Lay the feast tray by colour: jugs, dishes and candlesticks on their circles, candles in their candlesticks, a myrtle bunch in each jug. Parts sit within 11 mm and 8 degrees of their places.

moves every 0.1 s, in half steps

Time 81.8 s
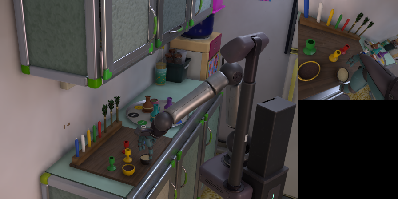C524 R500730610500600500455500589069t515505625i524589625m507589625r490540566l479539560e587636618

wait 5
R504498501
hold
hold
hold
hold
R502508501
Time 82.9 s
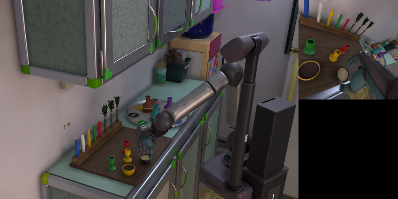C524 R500730610500600500455500589069t515505625i524589625m507589625r490540566l479539560e587636618

R502518501
R502530501
R502536501t500503500i500496500m500496500
R502532501t500511500i500488500m500488500
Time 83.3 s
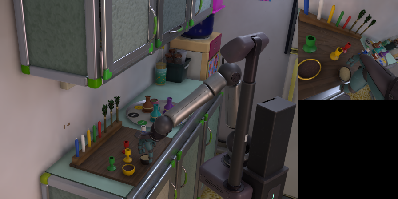C524 R500735610500600500455500589066t515506625i524587625m507587625r490540566l479539560e585637617

R502524501498500499500t500504500i500495500m500495500
Rt500504500i500495500m500495500
Rt500503500i500495500m500495500
Ri500495500m500495500
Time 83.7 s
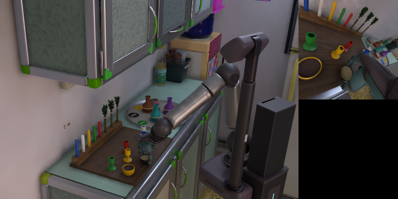C524 R500737610500600500455501589051t515512625i524578625m507578625r490540566l479539560e583637617

Rt500504500i500495500m500495500
Rt500501500i500499500m500499500
Rt501506499i499497499m500498499r500500499l500500499
Rt501511499i499495499m500496499r500500497l500500497
Rt501514498i499494499m500494498
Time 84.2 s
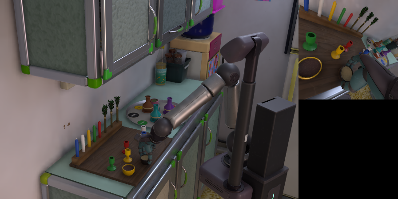C524 R500737610500600500455501589048t515513624i524577625m507577625r490540564l479539558e583637617

Rr500500497
Rt501514499i499492500m500493499r500500497l501501498
Ri499492499l501501498
Rr500500497l501501498
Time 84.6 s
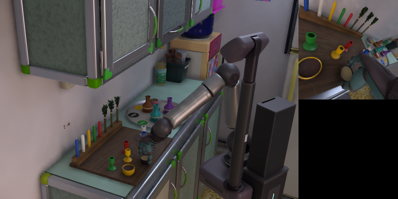C524 R500737610500600500455501589047t515514625i524576626m507576625r490540561l479540556e583637617

Rt501514498r500500497l500500498
hold
R502496501r500501497l500500498
R502484501
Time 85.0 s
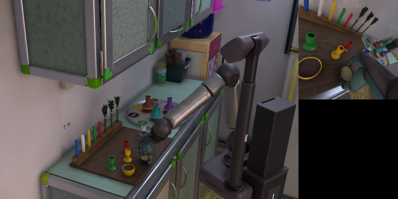C524 R500737610500600500455501589047t515514624i524576625m507576625r490540558l479540553e583637617

R501468508
R498448526r500501499l500501498
R494438551
R490434583500502500500
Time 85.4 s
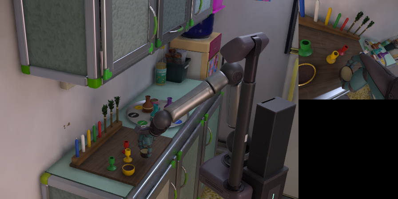C524 R500729615500600499455501589047t515514624i524576625m507576625r490541557l478541551e587636619

R487442606500504500500r499501499
R484452623
R483462631502506501500
R483472633
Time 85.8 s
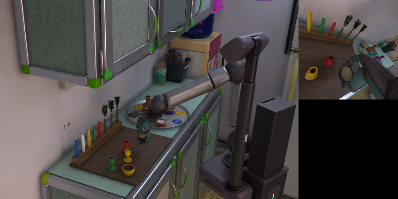C524 R497721635500600500457501590047t515514624i524576625m507576625r490542556l478541551e592635622

R482478635502506501500
R482482635500506500500
R481488637500508500500
R482494635
